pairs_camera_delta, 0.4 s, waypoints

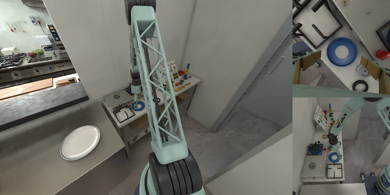R -85 59 1059, 2 79 61, 17 -61 78, 164. Base. Camera 758, 0 -78 -62

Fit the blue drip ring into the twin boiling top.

position x=-4 y=+30 z=+28 rotation rx=+0.7 ry=-1.1 rz=+0.6 | base forward=+0 left=+0 turn_left=+0.0
